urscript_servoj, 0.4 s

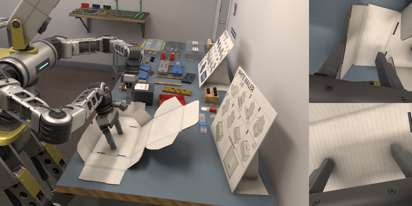R joints 80 31 -89 118 60 -89 87, 421 -74 17, 36 0 -93, -1 -100 0, 100. L joints 86 49 -81 107 96 -86 58, 426 155 81, 1 -22 -98, -2 -98 22, 54. Torso joints 355. Base. Camera 654 -1107 677, -8 90 -43, 99 12 7
servoj([1.3998, 0.5420, -1.5585, 2.0519, 1.0425, -1.5540, 1.5246]) # right
rq_move(23) # right
servoj([1.5047, 0.8511, -1.4069, 1.8741, 1.6762, -1.5046, 1.0053]) # left
rq_move(130) # left
set_torso([0.355])
set_base([0.000, 0.000, 0.0000])

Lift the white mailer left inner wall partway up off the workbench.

servoj([1.3808, 0.5340, -1.5738, 2.0279, 1.0350, -1.5291, 1.5158]) # right
servoj([1.4825, 0.9215, -1.4797, 1.8694, 1.6298, -1.4689, 0.9165]) # left
rq_move(133) # left
set_torso([0.352])
set_base([0.000, 0.000, 0.0001])
